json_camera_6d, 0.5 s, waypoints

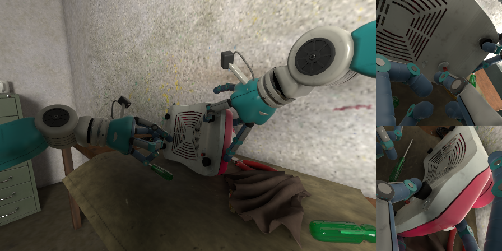R 73 -12 406, -47 33 82, 88 11 46, 57, tips 0 -36 123, 75 0 122, 0 34 123, -84 0 118. L -48 33 425, 95 14 29, 20 -96 -20, 6, tips 0 0 123, 19 0 91, 0 -19 91, -19 0 91. Head 44 12. Camera 234, 0 -98 -21
{"right": {"position": [0.073, -0.012, 0.406], "rotation": [-0.064, -0.936, 0.347, 0.879, 0.112, 0.463], "gripper": 0.057, "thumb": [0.000, -0.036, 0.123], "index": [0.075, 0.000, 0.122], "middle": [0.000, 0.034, 0.123], "ring": [-0.084, 0.000, 0.118]}, "left": {"position": [-0.048, 0.033, 0.425], "rotation": [-0.255, -0.246, 0.935, 0.199, -0.960, -0.199], "gripper": 0.006, "thumb": [0.000, 0.000, 0.123], "index": [0.019, 0.000, 0.091], "middle": [0.000, -0.019, 0.091], "ring": [-0.019, 0.000, 0.091]}, "head": [0.768, 0.211]}

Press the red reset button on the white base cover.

{"right": {"position": [0.073, -0.011, 0.406], "rotation": [-0.063, -0.936, 0.345, 0.878, 0.112, 0.465], "gripper": 0.042, "thumb": [0.000, -0.027, 0.121], "index": [0.075, 0.000, 0.122], "middle": [0.000, 0.021, 0.119], "ring": [-0.084, 0.000, 0.118]}, "left": {"position": [-0.064, 0.021, 0.435], "rotation": [-0.255, -0.246, 0.935, 0.198, -0.960, -0.199], "gripper": 0.006, "thumb": [0.000, 0.000, 0.123], "index": [0.019, 0.000, 0.091], "middle": [0.000, -0.019, 0.091], "ring": [-0.019, 0.000, 0.090]}, "head": [0.767, 0.212]}
